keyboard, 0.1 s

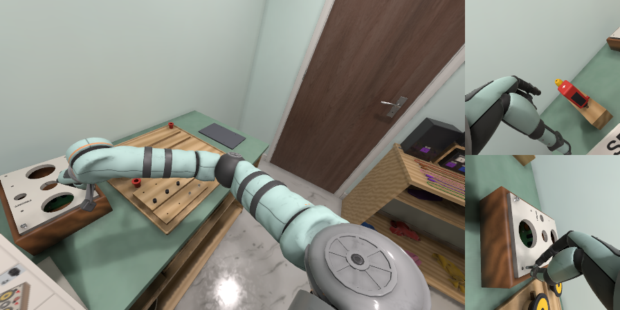R -339 412 297, -6 94 34, -100 -8 4, 0, tips 12 31 104, 13 49 106, 5 37 60. L -580 211 -124, -11 99 8, 80 14 -58, 61, tips 13 11 103, 13 -89 104, 5 -37 63. Base. Head -43 29. Camera 528, 10 62 78, 99 -16 0

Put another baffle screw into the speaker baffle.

R> f2
